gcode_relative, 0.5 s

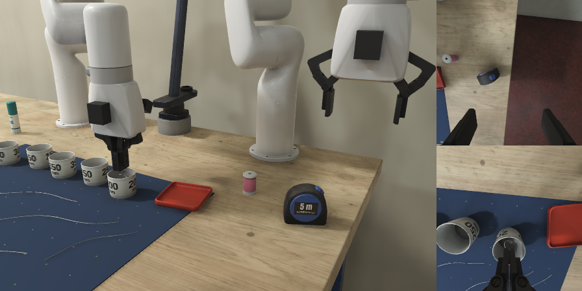R 404 118 78, 0 1 -100, 0 100 1, 1. L 362 547 208, 0 0 -100, 0 100 0, 89. Camera 964 583 358, -86 -39 -34, -41 91 0

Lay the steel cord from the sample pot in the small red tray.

T1 G91 G1 X0.5 Y-0.2 Z73.5 A0.0 B0.0 C0.0 S0.0
